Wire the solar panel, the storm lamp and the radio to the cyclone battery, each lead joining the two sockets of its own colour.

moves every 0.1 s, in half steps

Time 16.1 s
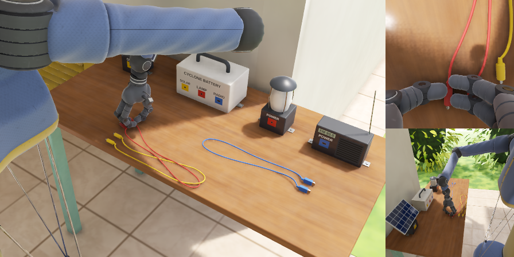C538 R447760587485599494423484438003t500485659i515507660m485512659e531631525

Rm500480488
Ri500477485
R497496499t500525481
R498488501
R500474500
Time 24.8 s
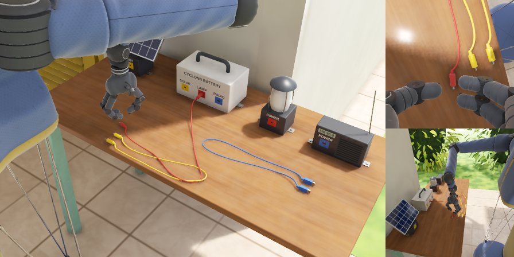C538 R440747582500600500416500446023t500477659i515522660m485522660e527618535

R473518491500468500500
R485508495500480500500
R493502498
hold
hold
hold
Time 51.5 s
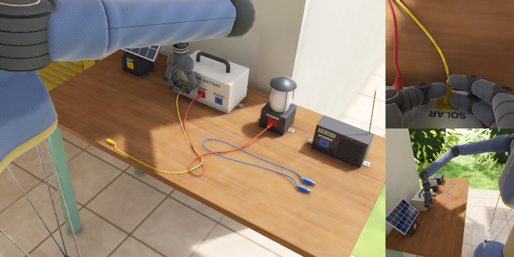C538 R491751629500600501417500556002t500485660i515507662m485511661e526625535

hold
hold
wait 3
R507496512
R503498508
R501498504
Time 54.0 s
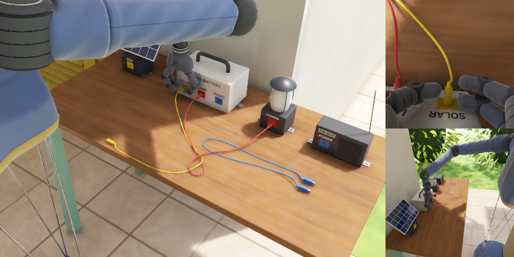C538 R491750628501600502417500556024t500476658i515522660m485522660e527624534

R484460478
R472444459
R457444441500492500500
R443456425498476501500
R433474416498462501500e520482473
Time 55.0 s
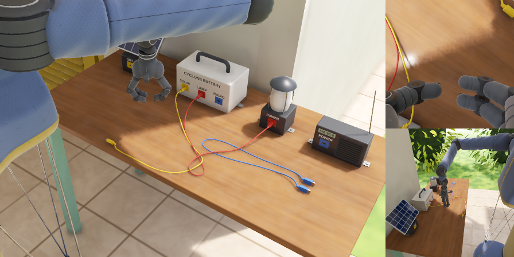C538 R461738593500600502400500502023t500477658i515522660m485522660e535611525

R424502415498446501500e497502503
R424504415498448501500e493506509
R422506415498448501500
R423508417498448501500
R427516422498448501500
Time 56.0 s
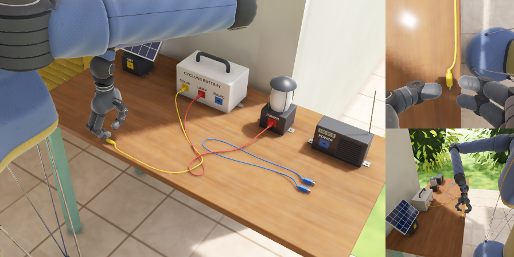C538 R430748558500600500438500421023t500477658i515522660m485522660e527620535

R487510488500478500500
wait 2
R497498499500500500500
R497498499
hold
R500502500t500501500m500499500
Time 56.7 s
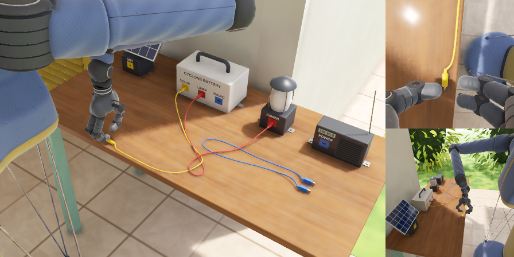C538 R429749557500600500444500417023t500477658i515522660m485522660e526621536

R503512501501500502500t500505498i500496499m500496499
R505526502t500502500i500499500m500499500
R510542503503502503500t500506497i500495498m500495498
R507546502503502503500t500500501i500499500m500499500e516534467
R504536501503502503500t500498501i500500501m500501501e516526469
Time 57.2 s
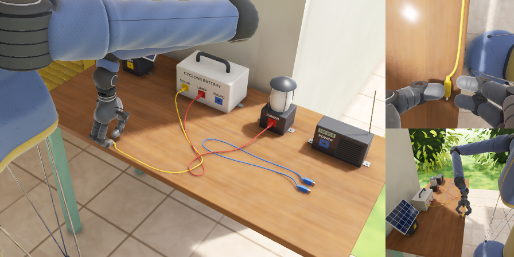C538 R432757558498600502443500418015t500482657i515519658m485518659e528627531

R500522500t500497502e513518476
R498516501503500501500e508514482
R496508501e507506489
hold
R497500499500500500500
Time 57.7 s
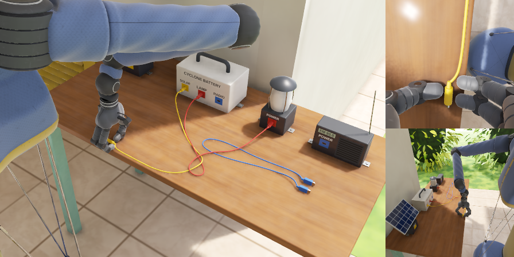C538 R432761558496600503443500418019t500479658i515519659m485520660e529630529

hold
Ri500501501
R499496498t500506500i500496501m500495500
R499492498
R499490498i500495500m500495500
Rt500503500i500495500m500495500
Rt500503500i500495500m500495500
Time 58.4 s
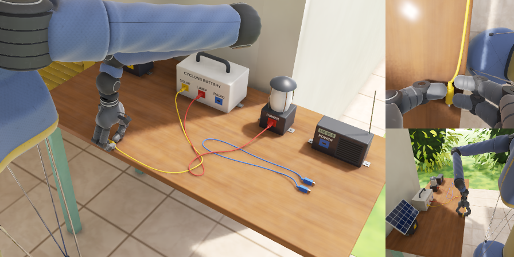C538 R432760558496600503443500418009t500484659i515515660m485515660e530629528

Rt500498500i500495500m500499500
Ri500494499
Ri500493499
Ri500494499
Ri500494499
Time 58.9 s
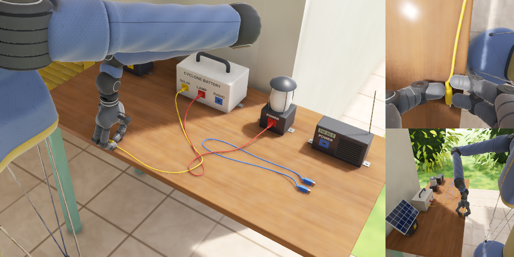C538 R432760558496600503443500418008t500482659i515509661m485514661e530629528

Rt500501500i500497499
Rt500511495i500492495m500491496
Rt500520488i500485490m500484491
Rt500526482i500479484m500478486
hold
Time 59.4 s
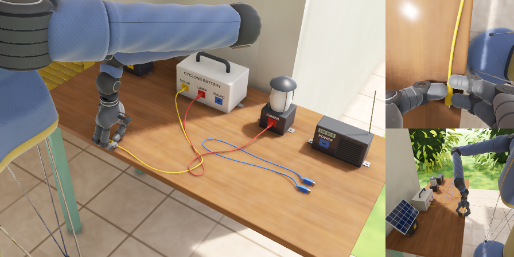C538 R432760558496600503443500418003t500485658i515507661m485513660e530629528

Rt500524483i500478485m500478487
Rt500524483
Rt500524482i500477484m500478486
Rt500525482m500477486
R498492501
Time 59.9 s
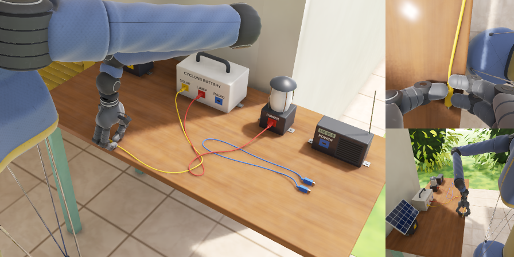C538 R432760558496600503443500418002t500486659i515507662m485513661e530629528

R498482501
R498468501500504500500
R498450505500512500500
R494434517500522500500
R490424536500532500500e497444522
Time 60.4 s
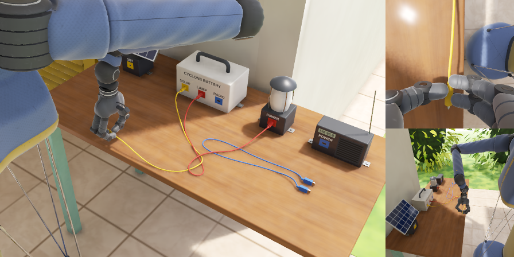C538 R432749560496600504433500425002t500486659i515507662m485513661e531623529

R486430561499538498500
R482446585497540499500
R479468601498540501500
R480486607500540500500
R480496607500540500500
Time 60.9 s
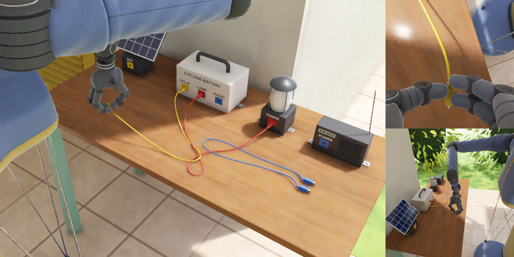C538 R428739584497600504411499454002t500486659i515507662m485513661e523615541

R478498610502540499500e455502551
R478498610502540499500
R478498610502540499500
R480498609502540499500
R480498607502540499500
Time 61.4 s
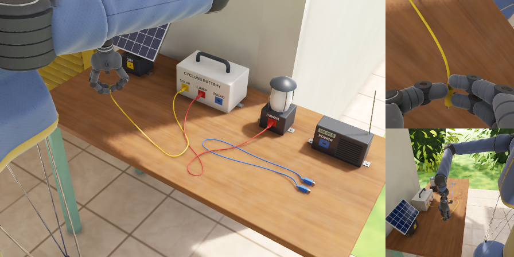C538 R423739613499600505401499490002t500486659i515507662m485513661e511617554

R478500608502540499500
R478500608501540497500
R482504609503540497500e438508546
R488510609504540499500
R499520603504540499500
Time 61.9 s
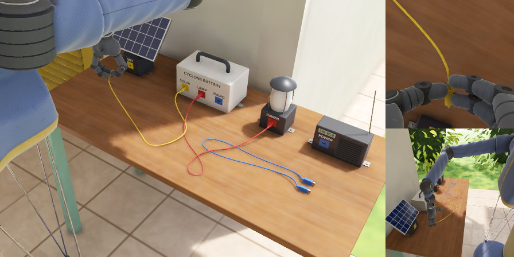C538 R419741642501600505404500527002t500486659i515507662m485513661e494620567

R508530591502540499500
R512534574502540499500
R516534556504540499500
R516528537504530499500
R512520521504514499500
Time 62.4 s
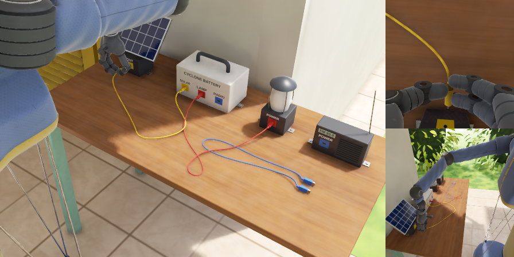C538 R423750658503600504417500556002t500486659i515507662m485513661e483628572

R509510512
hold
hold
hold
hold
R503498508
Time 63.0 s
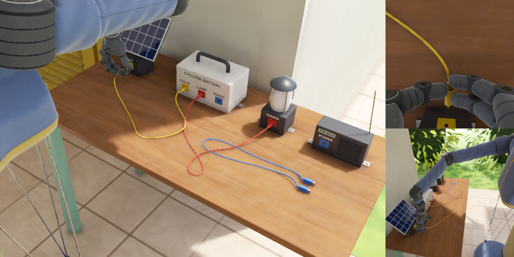C538 R424751659503600505417500556002t500486659i515507662m485513661e482629572

R508498516
R511498519499500498500
R511498519
R511498517
R511498517
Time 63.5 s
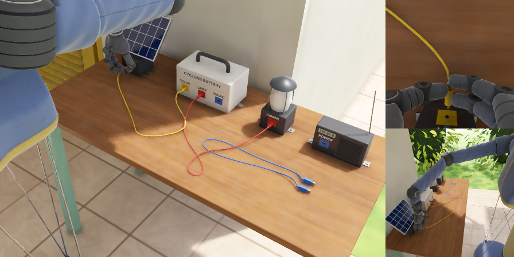C538 R427751664504600505417500556002t500486659i515507662m485513661e479629574

R509496514
R507496512
R506496511
R505498509e489496506
R505498507
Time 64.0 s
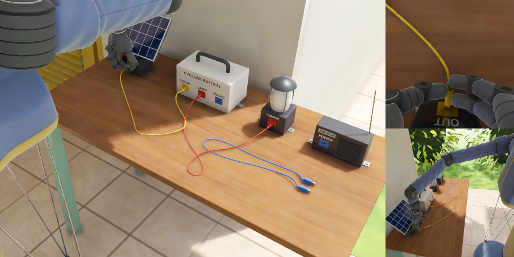C538 R430751667504600505417500556002t500486659i515507662m485513661e478628575

R505496507
hold
hold
hold
R502498506
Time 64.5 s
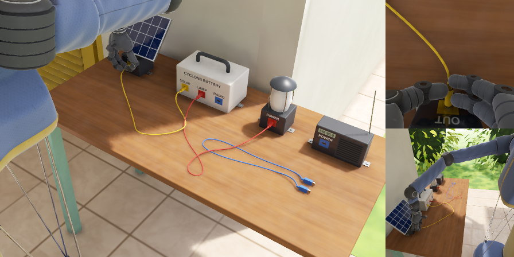C538 R430751668504600505417500556002t500486659i515507662m485513661e477628575

R505496509
R506496511
R507496512
R509496514
R507496512
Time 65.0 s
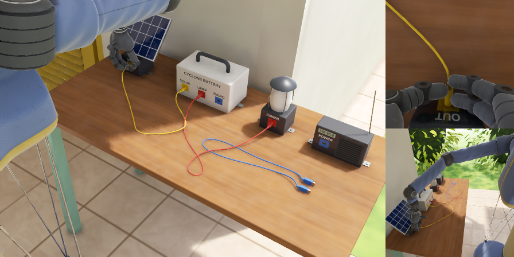C538 R431751669504600505417500556002t500486659i515507662m485513661e477628576

R509496514
R511496517
hold
hold
R509498512
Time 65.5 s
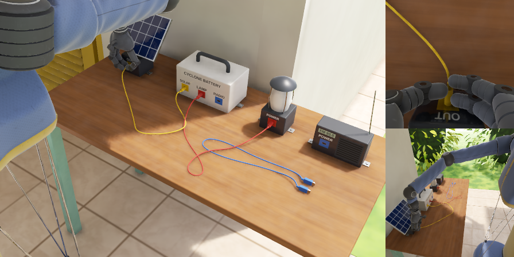C538 R431751669504600505417500556002t500486659i515507661m485512661e476628576

R505498507
R501498504
R500498500
R499498498
R497498499
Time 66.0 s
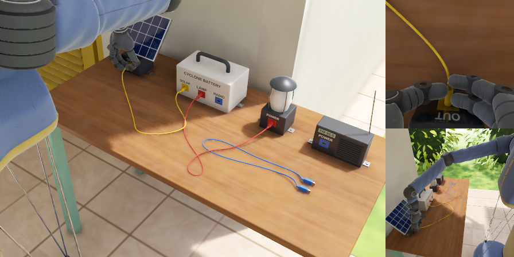C538 R431751669504600505417500556002t500486659i515507661m485512661e477628576

R497498497
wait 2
Rt500523483i500480486m500479487
Rt500511492i500493493m500491493
Rt500496499i500509497m500504497
Rt500491501i500515498m500509499
R497496499t500489502i500515499m500510500
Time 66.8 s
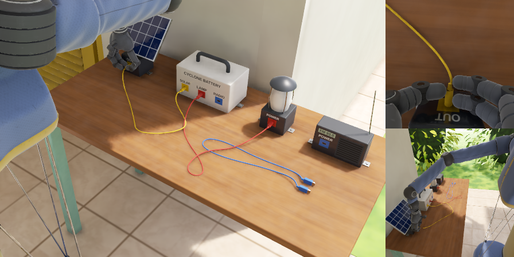C538 R431751669504600505417500556014t500481659i515516659m485517659e477628575

Rt500492501i500510501
Rt500498499i500503500m500503500
hold
R496490495i500499500m500499500
R491476488
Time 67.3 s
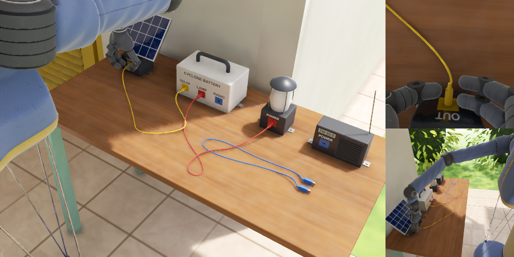C538 R431750668504600505417500556023t500477658i515522660m485522660e477628575

R482458475
R469444456
R467444433500502500500e538458488
R480456411498508501500e551442481
R513474406498516501500e561434474
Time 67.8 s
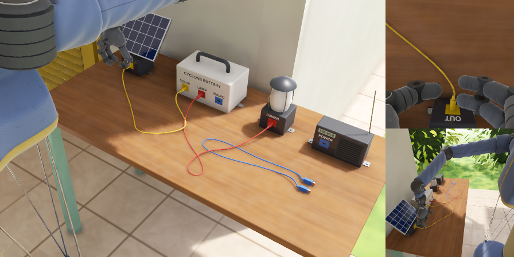C538 R425738653504600506419500559023t500477658i515522660m485522660e487618572

R550488409496520501500e574454458
R577496419496522501500e582484445
R586502422496522501500e585504435
R586502426496520501500e582504432
R586502426498520501500e580502428
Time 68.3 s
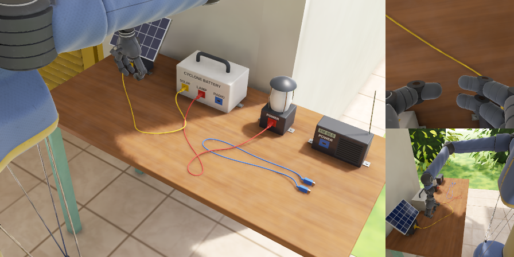C538 R446738632504600504432500573023t500477658i515522660m485522660e508612557

R584500427498522501500e577502425
R583498425498522501500e574502422
R584500427498520501500e569498422
R586502426498520501500
R585500429498520501500
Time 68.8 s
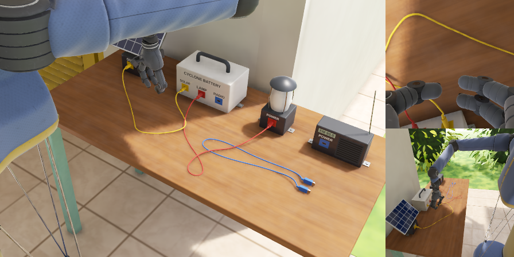C538 R468738612504600503447500585023t500477658i515522660m485522660e528612536

R585498429498522501500
R584498427498522501500e555494412
R584500427498520501500
R582500427498520501500
R584500427498522501500
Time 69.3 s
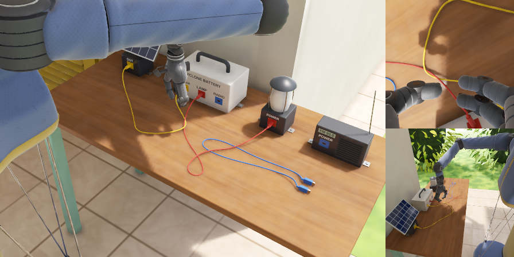C538 R491739593503600501464500593023t500477658i515522660m485522660e542611512

R584498427500522500500e540496405
R585500429500520500500e536490406
R585500429500520500500
R584498427498520501500
R584498427498520501500
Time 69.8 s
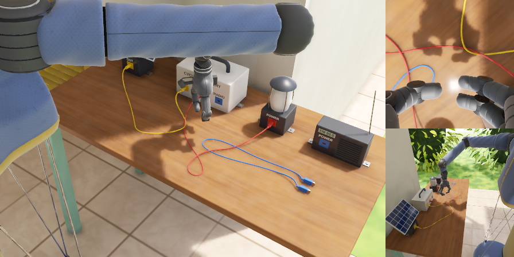C538 R514739574503600501482500598023t500477658i515522660m485522660e551609486

R584500427498522501500e520494403
R584500427500522500500e515494407
R584498427500520500500e512490410
R584500427500520500500
R585498429500522500500
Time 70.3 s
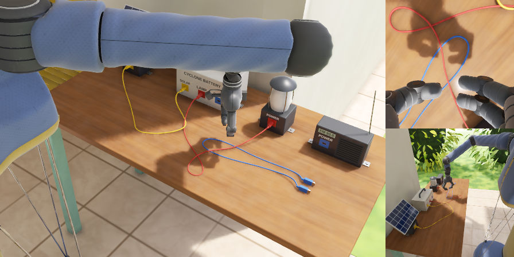C538 R537740554502600500501500600023t500477658i515522660m485522660e555607461

R584498427499522498500
R584498427499520498500
R584498427500520500500
R584500427498520501500
R584500427500520500500
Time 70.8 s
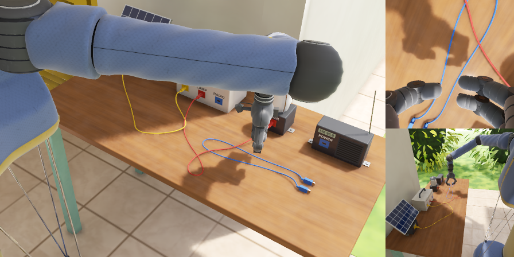C538 R560740535501600499520500598023t500477658i515522660m485522660e555608439

R585498429500520500500
R584500427500522500500e492494443
R584502427500522500500
R582508432500520500500
R577516436499520498500
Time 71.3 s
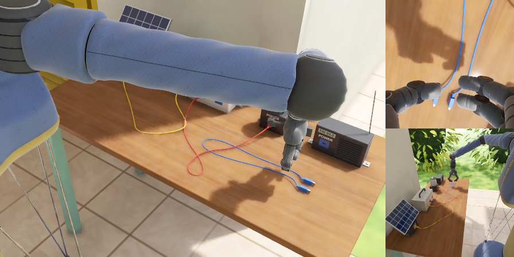C538 R582742516500600500538500592023t500477658i515522660m485522660e553607424

R563524445499522498500
R548526457500522500500
R535522468500518500500e500508500
R522516479499514498500
R513506489501508497500
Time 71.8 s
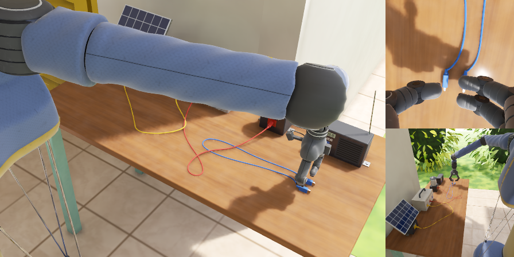C538 R593748507500600500553501585023t500477658i515522660m485522660e552609421

R502500495
hold
hold
hold
hold
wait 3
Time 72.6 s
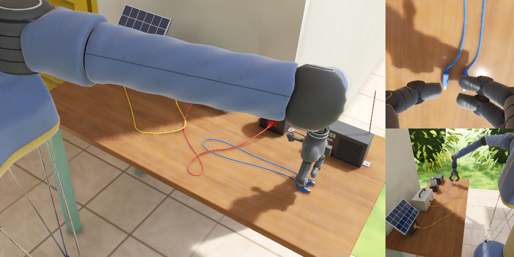C538 R593749506500600500553500585023t500477658i515522660m485522660e552609420

R495502498505502496500t500501500i500499500m500499500
R494512496511504494500t500506497i500495498m500495498
R491526488514504491500t500502499i500498499m500498499
R492534490514502491500t500507497i500494498m500494498
R492534490514502491500t500500501i500499501m500499501
